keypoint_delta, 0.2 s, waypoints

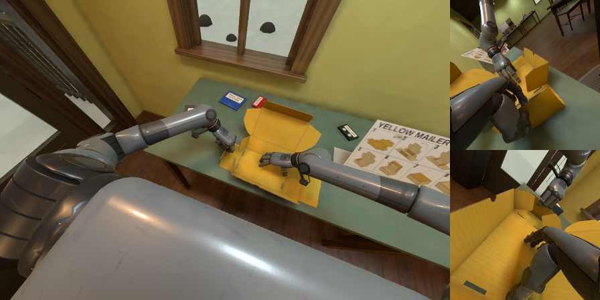R 233 680 288, -2 100 3, -87 -3 49, 96, tips 17 -14 121, 29 106 123, 6 108 124, -18 107 121. L 12 643 374, 8 100 -3, -90 9 43, 0, tips 18 -33 107, 24 -49 108, 6 -44 66, -13 -40 59. Base. Head 21 60. Camera 696, 0 87 50, 100 0 0

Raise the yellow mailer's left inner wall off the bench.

R501518498495498501506502491t498507501i500500500m500496502r500500500 L527480492466497516466503516t504477486i499519484m500499498r500499498 B500500500
